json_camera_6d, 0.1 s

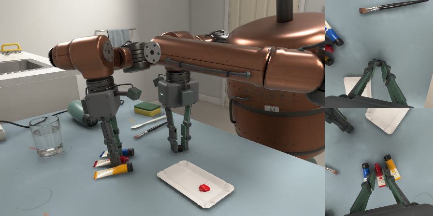R -120 125 647, 13 94 33, 0 33 -94, 24. L 48 100 698, 4 94 33, 91 -17 37, 20. Camera 348, -4 -94 -33
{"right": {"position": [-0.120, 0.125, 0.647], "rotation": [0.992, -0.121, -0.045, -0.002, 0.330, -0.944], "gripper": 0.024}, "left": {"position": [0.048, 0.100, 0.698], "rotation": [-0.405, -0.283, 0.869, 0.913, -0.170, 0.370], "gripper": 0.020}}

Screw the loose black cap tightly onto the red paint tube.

{"right": {"position": [-0.120, 0.107, 0.642], "rotation": [0.991, -0.122, -0.049, -0.007, 0.323, -0.946], "gripper": 0.022}, "left": {"position": [0.045, 0.076, 0.690], "rotation": [-0.406, -0.363, 0.838, 0.914, -0.166, 0.371], "gripper": 0.011}}
